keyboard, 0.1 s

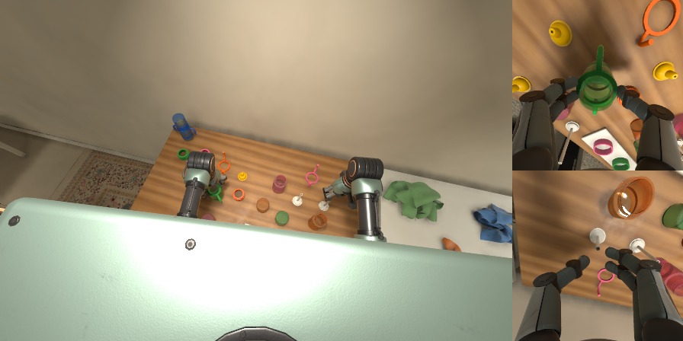R 303 734 235, 0 100 0, -99 0 -10, 22, tips 0 -20 145, 12 19 147, -12 18 147. L -177 782 280, -3 100 -1, 82 3 58, 53, tips 0 35 145, 12 -35 146, -12 -35 146. Base. Camera 874, 0 91 42, 100 0 0

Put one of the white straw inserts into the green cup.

R> f1 L> x15
